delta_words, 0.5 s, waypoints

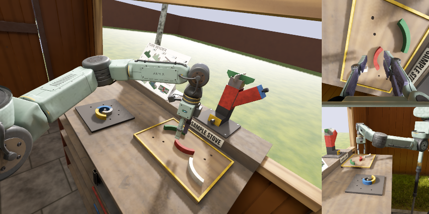R 149 383 483, -1 100 0, 48 0 87, 44. Base. Camera 494, 9 50 86, 99 -17 0

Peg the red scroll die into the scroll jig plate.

R right 25 down 34 near 10 cw 9 tipright 1
